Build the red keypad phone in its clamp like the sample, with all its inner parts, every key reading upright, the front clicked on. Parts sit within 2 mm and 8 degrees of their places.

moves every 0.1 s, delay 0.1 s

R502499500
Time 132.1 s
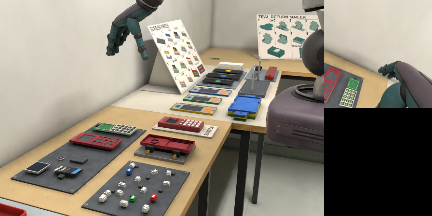C518 R476539481500600500417500555096t515488623i521606624m504606625r487607622l472604602e580447461

B498504502
B494513509
R501499499 B487526517
B480539526
B474548532
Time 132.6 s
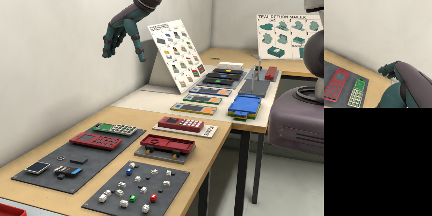C518 R474539470500600500415500552096t515488623i521606624m504606625r487607622l472604602e579447455

B471554536
B470556537
B471555537
B474550534
B478542529
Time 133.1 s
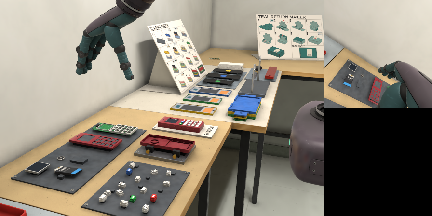C518 R470539419500600500409500541096t515488623i521606624m504606625r487607622l472604602e576447421

B484532521
B490519513
hold
hold
hold
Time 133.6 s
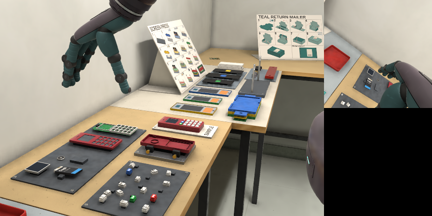C518 R471539399500600500407500536096t515488623i521606624m504606625r487607622l472604602e576447402

hold
hold
hold
hold
hold
R501498501
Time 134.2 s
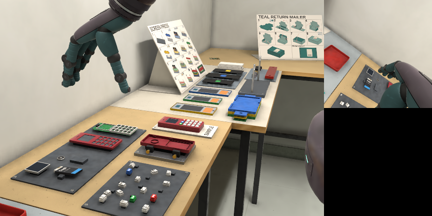C518 R470539400500600500407500536096t515488623i521606624m504606625r487607622l472604602e576447403

R501492501e500492500
R501483500e500484500
R502474500e500476500
R502472500e500472500
R502476501e500475500
hold
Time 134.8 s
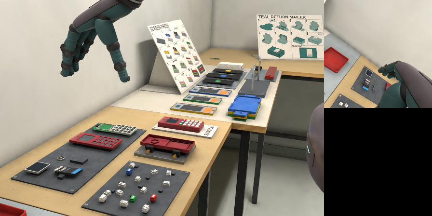C518 R470533399500600500407500536096t515488623i521606624m504606625r487607622l472604602e576442403

hold
hold
hold
hold
Rm500498500
Ri498500500m500481499r500489501l500498501
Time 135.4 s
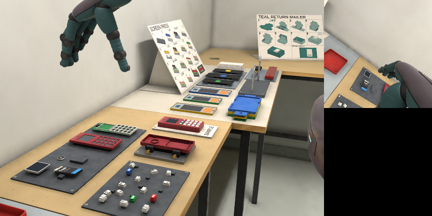C518 R470530399500600500407500536096t515488623i521606624m504606625r487607622l472604602e576438403

Ri496500500m500456485r500458494l502476507
Ri495500500m502446462r502437467l506446496
Rm502461457r503451448l507440468
Ri498500500m502484471l505464455
Rl501491466
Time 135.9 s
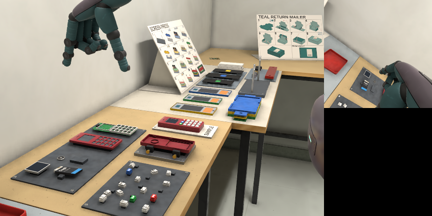C518 R470529399500600500407500536072t515488623i516604624m506545584r490540579l478540585e576438403

Rm500499494l500501485
Rt500501500i500499500m500500495r500501495l500501494
R498499505500502500500t500512501i500489501
R493499512500505500500t500515501i500487501
R484499523500509500500t500513498i500485494
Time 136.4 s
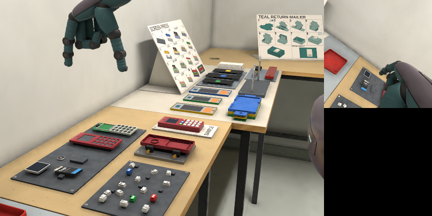C518 R470529400500600500407500537060t515495624i515597625m506544574r490540566l479539560e576438403

R475499535500512501500t500511492i500486486
R466499546500515501500t501512484i501488484
R459501556500516501500t500510486i501490490
R456509561500517501500t500511490i501490496
R456521561501518501500t501511496i501490499
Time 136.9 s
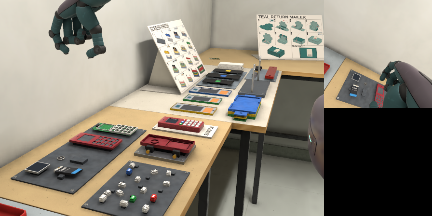C518 R458529414500600500414500552029t516516609i516575608m506544574r490540566l479539559e566441405

R461537555501519501500t502511499i501495500
R467551547501519501500t501508500i501495500
R474564537501519501500t500501499i501494498m500500499r500500499l500500499
R480572528501519501500t500497500i500497500m500500501r499500500l501500500
R486577520501519501500t500499500m500500501r499500500e448542491
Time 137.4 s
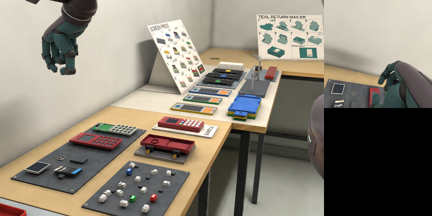C518 R444546433500600500430500571012t517527606i518564607m506543574r490540566l479539559e546451408

R490580514501519501500t500502500i500499500r500500501l500500501
R494580510501518501500t501510497i502491496m500500498r500501498l500500499
R496580507501516501500t500501500i500500499m500501500r501500500l500500501
R498573505501515501500t500499501i499503501l501500500
R500564503501514501500m500500501r500500501l500500501
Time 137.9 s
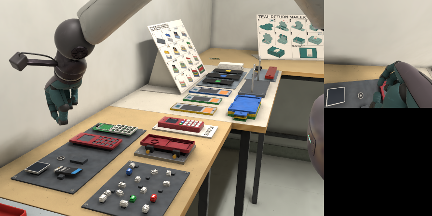C518 R440576438500600501448499586007t518531605i518561606m506544574r490540566l479539560e527468403

R500550502501511501500
R501536501
R502522501
hold
R501504500500501501500
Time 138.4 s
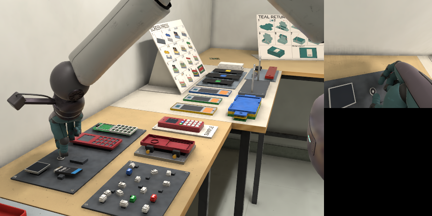C518 R440593439499600502459498591010t517529607i518565607m506544574r490540566l478539560e518481399

hold
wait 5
R502498501
hold
hold
hold
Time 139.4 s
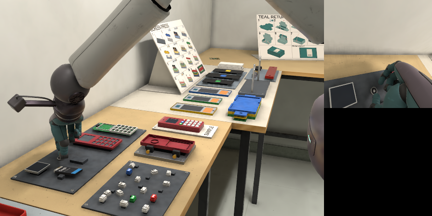C518 R440594439498600502459497591010t517529607i518565607m506544574r490540566l478539560e518482398

hold
R502503501499500499500
R502506502498500499500
R502509502
R501509501498500500500
R501507500
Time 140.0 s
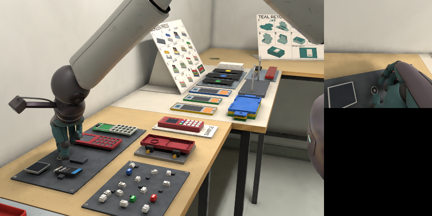C518 R440595439500600501459499591010t517529607i518565607m506544574r490540566l478539560e517483399

R501505500
hold
hold
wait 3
R501500500
hold
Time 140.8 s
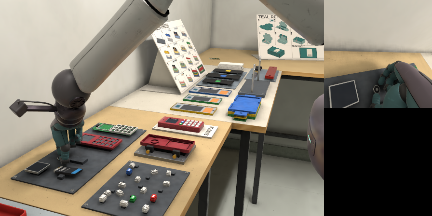C518 R440597439499600500459500591010t517529607i518565607m506544574r490540566l478539560e517484399

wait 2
Rt500505500i500495501
hold
Ri501495500
Rt500500499i500499499
Ri500497498m500500499r500500499l501500499
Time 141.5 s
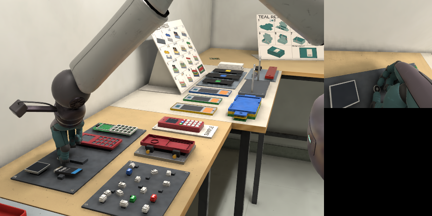C518 R440597439499600500459500591005t517532607i518561609m506543574r490540566l478539560e517484399

R501500501t501501498i501496497m500500497r500500497l501500497
R501498501i501496499m500500497
R502491501t500503499m500500497r500500497l501500497e503494505
R505482502m500500497r500500497l501500497
R518473506t500503499i501495498m500500497r500500497
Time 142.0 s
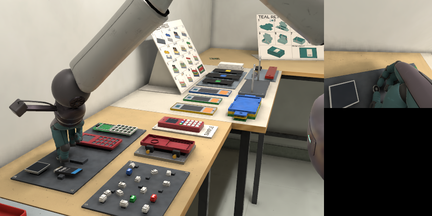C518 R440597439499600500459500591004t518532606i519560608m506543570r490540563l479539556e517484400

R535470511m500500497r500500497l500500498
R555476516
R570485520t500503498m500500497r500501498l500501498
R579493523500500499500
R583497525
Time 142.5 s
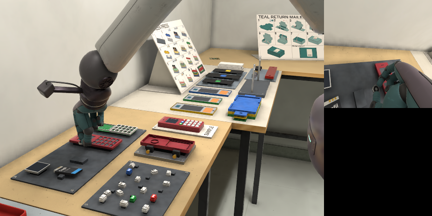C518 R456588444499600500459499591004t518532607i519559608m506544566r490540559l479540553e524472399

R585498525m500501499r499501499l500501499
R584499524
R577500522
R567500519
R549502514
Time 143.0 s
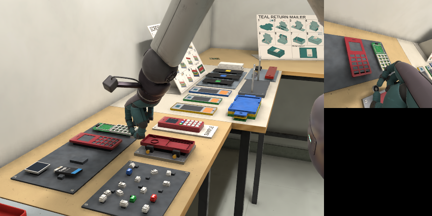C518 R486588453500600500459500591004t518532607i519559608m506544564r490541558l478541552e531464389

R532504509
hold
hold
R504501501
hold
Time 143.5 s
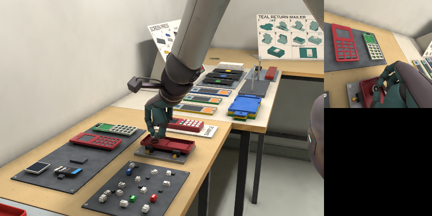C518 R496589456500600500459500591004t518532607i519560608m506544564r490541558l478541552e529469380

hold
hold
R502503501502500500500
R502506501504500499500e491523477
R501508501e490526475
R501507501503500500500e492521481
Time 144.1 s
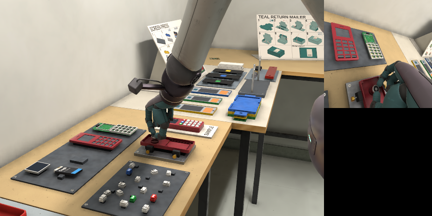C518 R497590456500600501459499591004t518532607i519560608m506544564r490541558l478541552e527472377

R501505501e494514489
R501504501e496509494
Re497506497
hold
hold
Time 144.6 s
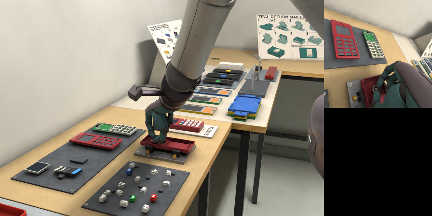C518 R497592457500600504459497591004t518532607i519560608m506544564r490541558l478541552e525478372

hold
Rt500502499i500497499r500501500
Rt500501500i500499500
Rt500499500i500501500r500499500
Rt500497500i500503500r500499500
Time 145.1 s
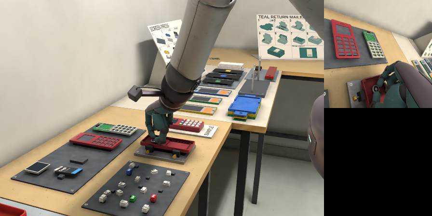C518 R497592457500600504459496591005t518532607i519559609m506544564r490542558l478541552e525478372

Rt500497500
Rt500499500i500503500m500499504r500500503l500499503
Rm500499505r500500504l500499504
R502498500
R502497501m500500502
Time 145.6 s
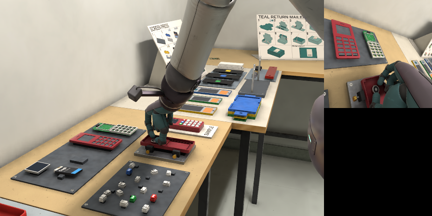C518 R496592457500600504459497591008t518530607i519563609m506543568r490541561l478540555e525478372

R502494501r500500501
R501491501i499500499m500500503r500500502l500500501
R501487501m500500503r500499503l501499503
R501484501m500500503r500500502
R501486501m500500502r500500502
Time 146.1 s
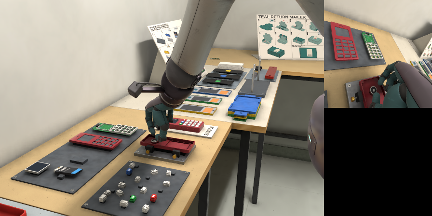C518 R497590457500600504459496591008t518530607i518564608m506543572r490540564l479539558e527475373

Rl500500501
R501496500
Rr500500501
Rm500500501
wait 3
R501500500
hold
hold
R495499496499495501500t498489501i498512500
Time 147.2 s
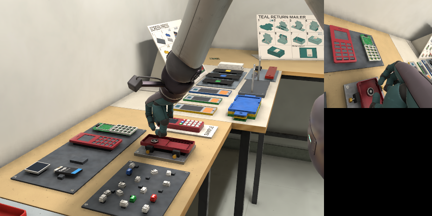C518 R497587457500600504459497591008t518530607i518564608m506543574r490540566l478539559e529470376

R488498491498489502500t497485504i497517504
R475498482497481503500t498488503e496518476
R463498473496476505500t499492502e495521475
R450499464495472505500e496519479
R442499458494469505500e496513488
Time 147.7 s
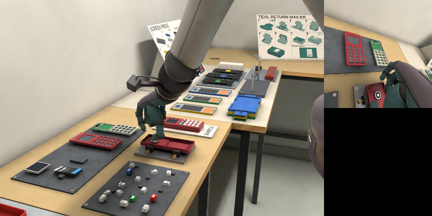C518 R490587452498600501446498584032t515515610i515580612m506543574r490540566l478539559e528474371

R436499455494467505500
R434499453493466505500
R433499453493467505500e490508511
R435500454492468504500e488510514
R442503459493470503500
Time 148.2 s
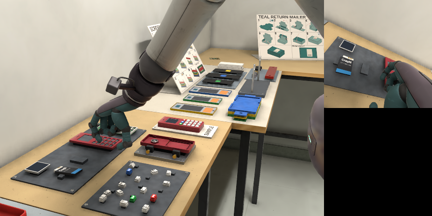C518 R467587435493599491416499555034t515513610i515581612m506543574r490540566l478539559e526478369

R451507466493473502500
R467512477495480502500
R482514487496487501500
R493512495498493501500
hold
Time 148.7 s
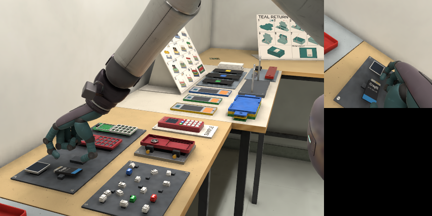C518 R449590422496598482403500525034t515513610i515581612m506543574r490540566l478539559e521483375

hold
hold
hold
R500503501
R500507502
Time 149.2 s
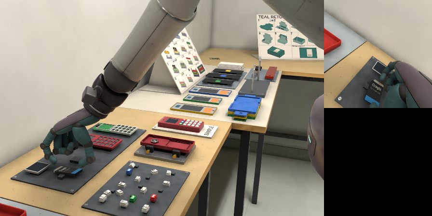C518 R448592421496598481402500522034t515513610i515581612m506543574r490540566l478539559e520485376

R500510502499499501500
R500510502
R500508501
R501505500500500500500
hold
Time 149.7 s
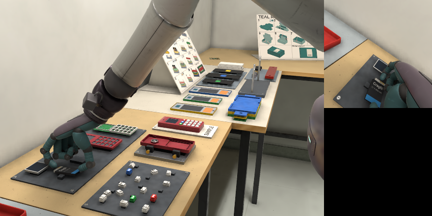C518 R448595422495598480402500521034t515513610i515581612m506543574r490540566l478539559e518487377

hold
hold
R501500501
hold
R501500501
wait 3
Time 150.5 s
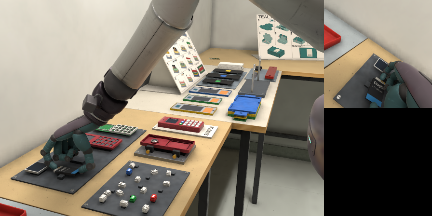C518 R448596422495598480402500521034t515513610i515581612m506543574r490540566l478539559e518488377

Rt501505496i501496496
hold
Rt500502499i500499499
Rt499500502i500499501m500500499r500500499
Rt499501502i500496501m500500497r500500497l500500498
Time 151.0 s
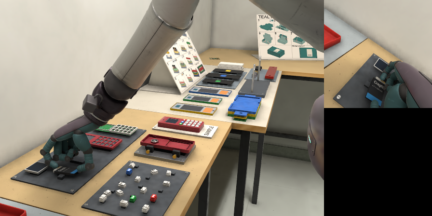C518 R448596422495598480402500521030t516516608i516579609m506543574r490540566l478539559e518488377

R501500500t500502501l501500497
R501496500t500503499i500497499m500500497r500500497
R502488500m500500497r500500497l501501498e504494496
R510478504501501499500m500500497r500500497l500501498
R523471510502502498500t500504499i500496499m500500497l500501498
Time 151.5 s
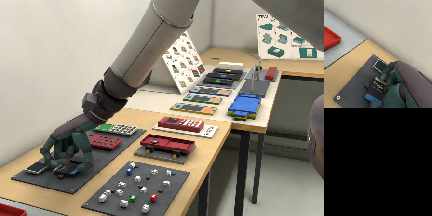C518 R448594422495598480402500521030t516516609i516578609m506543569r490540562l479540556e518487377

R541472518503503497500m500500497r500501497l500500498
R557480525504504497500t501505499i501495498m500500497l500501498e516473497
R569488530504504496500m500500497r500501497l500501498e513478500
R575495532504504496500t500505499m500501498l500501498e510483502
R578497533504504495500m500501498r500501498e508486505
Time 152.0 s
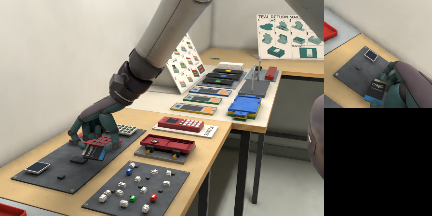C518 R465586430498599485403502526030t516516609i516578609m506543565r490542558l478541552e524478375

R579499534504504495500e505489508
R578499533504504495500e503492511
R578500533504505495500e500495514
R573500531504505496500e498497515
R565500527503504496500e496499516
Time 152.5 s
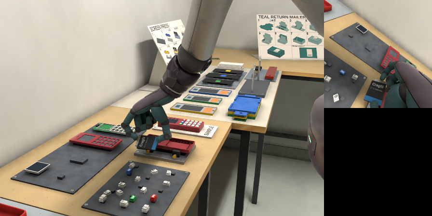C518 R494586443503599490405506531030t516516609i516578609m506544563r490542556l478541551e526474378

R551501521503503496500
R534504515502502497500
R520505509
hold
hold
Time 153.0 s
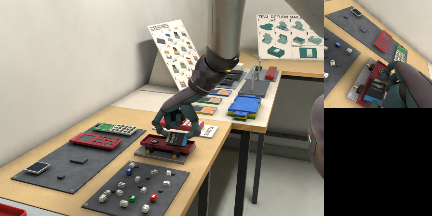C518 R510587450507600493407509535030t516516609i516578609m506544563r490542556l478541551e524474383

hold
hold
R498493499
R492487497
R476485490501500501500
R459489484502500502500
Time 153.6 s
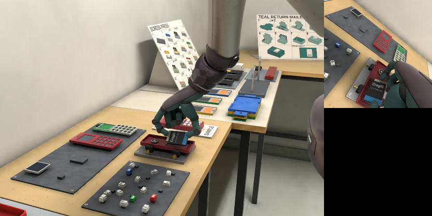C518 R509586450507600493407509535030t516516609i516578609m506544563r490542556l478541551e525473383

R442494476502500502500e509499470
R430497472502500503500e506504470
R423498469502500503500e504508472
R421499468503500503500e502509477
R420499467503500503500e499511481
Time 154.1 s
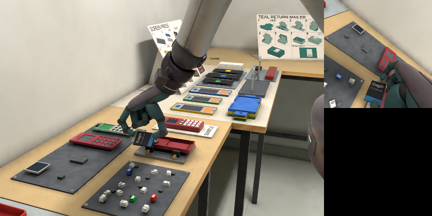C518 R486584441504600496407506535030t516516609i516578609m506544563r490542556l478541551e528472374

R420499467503500503500e496514485
R421502467502500503500e491520489
R425507469502500503500
R441520476
R461531484501500502500
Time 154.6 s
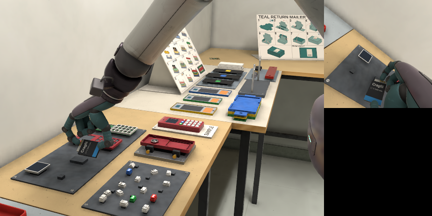C518 R456585428502600499406502535030t516516609i516578609m506544563r490542556l478541551e527478368

R481534492
R493529497
R498518499
hold
hold
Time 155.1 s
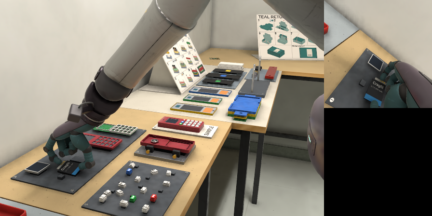C518 R449596425501600499406501535030t516516609i516578609m506544563r490542556l478541551e521487368

R501500501500500501500
hold
hold
hold
hold
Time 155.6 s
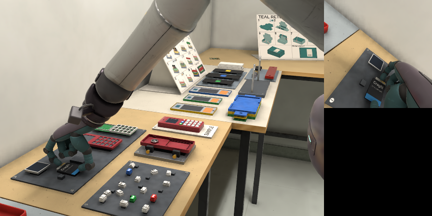C518 R448596425500600499406500535030t516516609i516578609m506544563r490542556l478541551e521488368

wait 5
Rt500503499i500498500
Rt500501500i500499500
Rt500498502i500502503
hold
R501498501t500498502m500500502r500499501l500499501
R501497501i499501501m500499506r500497503l500499504
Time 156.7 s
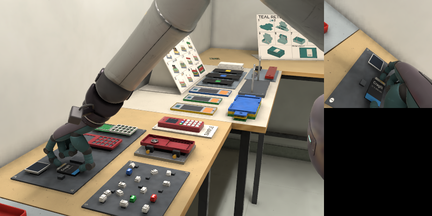C518 R448596425500600500406500535032t516514610i516580611m506544563r490542556l478541551e521488368

R501493501t499499500m500500506r500499506l500499503
R502489500m500500506r500499504l501498503
R502488500i500501500m500500505r500499503l501498503
R502491500t500499500r500500502l501499503
Rm500500502r500500502
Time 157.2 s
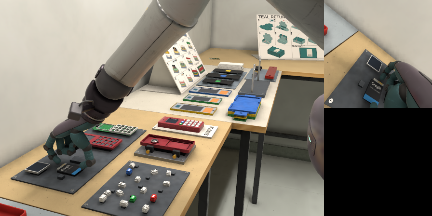C518 R449594425500600499406500535034t515513611i515581612m506544572r490540562l479539556e522486368

Rm500500501r500500502l500500502
R501498501m500500501r500500502
hold
Rr500501501l500501501
R500501500i500499499
R500505500500501500500
R499508500500502500500
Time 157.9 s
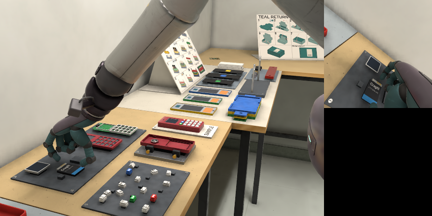C518 R449593425500600500406500535035t515512611i515581612m506544574r490540566l479539560e522485368

R500509500e496511496
R500508500e497510496
R501506500e497508497
R501504500e498505499
hold
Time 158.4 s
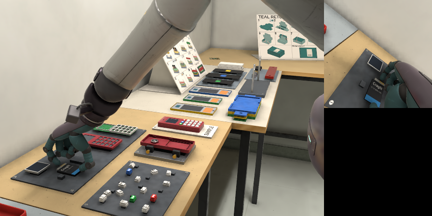C518 R448596425500600500407500537035t515512611i515580611m506544574r490540566l479539560e521488368

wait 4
R501500501
hold
hold
hold
Rt501505495i501496496
hold
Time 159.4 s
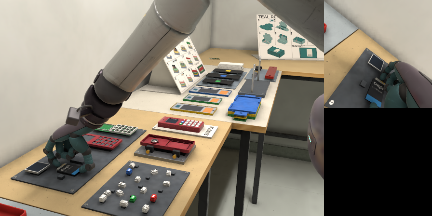C518 R448597425500600500407500537034t515513611i515580611m506544574r490540566l479539560e521489368

Rt501504497i501496498
Rt499500500i500499500
Rt499502500i500496499m500500498r500500499l500500499
Rt500505500i501494499m500500497r500500497l501500497
R502498500m500500497
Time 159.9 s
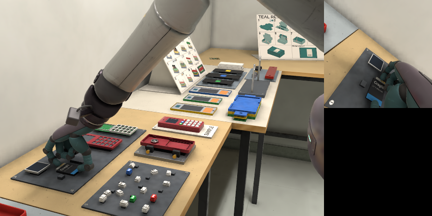C518 R448597425500600500407500537030t516516607i516578608m506544573r490540565l479539559e521489368

R502491501m500500497r500500497l501500497
R505482502m500500497r500500497
R515473506m500500497l500500498
R530468512499500499500m500500497r499500497l500500498
R548473519498500498500
